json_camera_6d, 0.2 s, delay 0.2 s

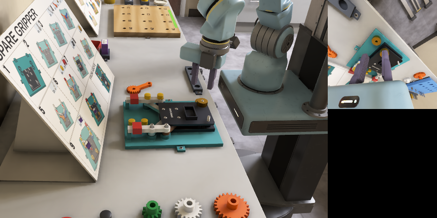R 110 -63 840, -7 83 55, 89 30 -35, 32. Camera 1337, 7 -83 -55
{"arm": {"position": [0.110, -0.063, 0.840], "rotation": [0.461, -0.465, 0.756, 0.885, 0.305, -0.352], "gripper": 0.032}}

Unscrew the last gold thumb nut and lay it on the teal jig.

{"arm": {"position": [0.102, -0.055, 0.829], "rotation": [0.968, -0.082, 0.237, 0.242, 0.558, -0.794], "gripper": 0.032}}
